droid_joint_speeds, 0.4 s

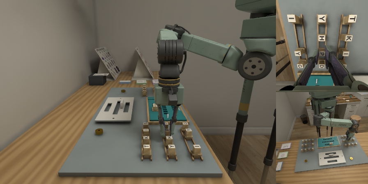R joints 47 108 -89 121 -74 81 -5, 624 106 57, 0 0 -100, 98 -22 0, 17. Torso joints 615. Base. Camera 811 582 340, -18 -94 -30, -98 19 -2

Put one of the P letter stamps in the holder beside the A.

[0.14, -0.03, 0.31, -0.03, 0.12, 0.28, -0.08, 0.90, 0.001, 0.000, 0.000, 0.000]
